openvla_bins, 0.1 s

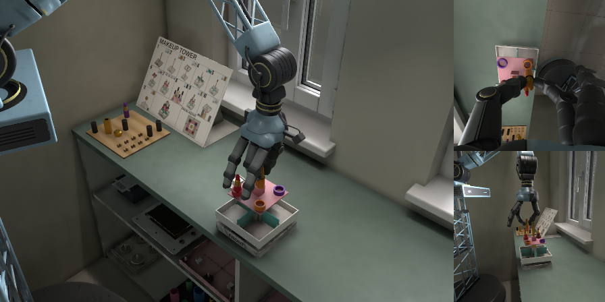R 88 49 1183, -4 82 57, -68 39 -62, 9, tips 0 -16 175, 30 95 177, 0 16 177, -30 95 176. Base. Camera 1009, 0 -80 -59

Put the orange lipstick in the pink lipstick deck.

128 135 133 128 128 128 0 128 128 128 128 128 128 128 128 128 128 128 128 128 128 128
